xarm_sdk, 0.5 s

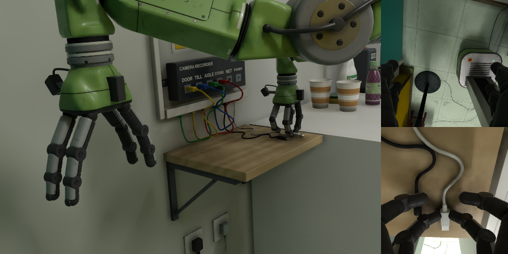R 435 -406 16, 0 0 -100, -11 -99 0, 38, tips 18 -27 131, 18 27 131, -18 13 145, -18 -13 144. L 381 404 167, 0 0 -100, 0 -100 0, 126, tips 18 74 147, 18 -74 147, -18 -74 147, -18 74 147. Base. Camera -24 765 353, 56 -79 -24, -82 -56 -7
right.set_servo_cartesian([434.8, -405.8, 16.4, -179.7, 0.2, -6.4])
right.set_gripper_position(256)
right.move_thumb(18.4, -27.4, 130.6)
right.move_index(18.4, 26.6, 130.8)
right.move_middle(-18.4, 13.0, 144.8)
right.move_ring(-18.4, -12.5, 144.5)
left.set_servo_cartesian([380.9, 404.5, 167.1, -180.0, 0.1, 0.0])
left.set_gripper_position(850)
left.move_thumb(18.4, 74.0, 146.6)
left.move_index(18.4, -74.1, 146.5)
left.move_middle(-18.4, -74.1, 146.5)
left.move_ring(-18.4, 74.1, 146.5)
base.move(0.0, 0.0, 0.0)

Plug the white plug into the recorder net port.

right.set_servo_cartesian([427.8, -404.3, 24.4, -179.7, 0.2, -6.4])
right.set_gripper_position(254)
right.move_thumb(18.4, -27.1, 130.0)
right.move_index(18.4, 26.8, 130.9)
right.move_middle(-18.4, -4.6, 137.1)
right.move_ring(-18.4, 5.1, 136.8)
left.set_servo_cartesian([380.9, 404.6, 167.0, -180.1, 0.1, 0.0])
